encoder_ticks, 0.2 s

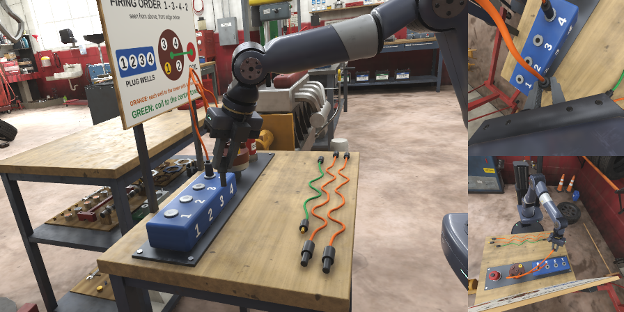R joints -8 37 60 -10 62 65, 662 45 966, 37 -11 -92, -77 -59 -24, 20. Torso joints 377. Camera 488 740 1221, 20 -93 -32, -98 -17 -10
1962,2464,2735,1929,2758,2793,20,377

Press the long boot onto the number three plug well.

1965,2448,2780,1824,2687,2745,0,377
